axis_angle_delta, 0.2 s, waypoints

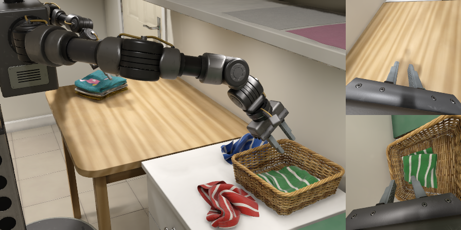R 672 -672 145, 58 -18 -80, -82 -14 -56, 40. L 425 213 132, 34 -61 -72, -94 -13 -32, 25. Camera -36 -1467 691, 37 83 -40, 91 -42 -2

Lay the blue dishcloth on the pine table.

right position: -0.6 0.8 0.0; rotation: -0.59 0.09 0.80 3.7; gripper: 2.4
left position: 0.0 0.0 0.0
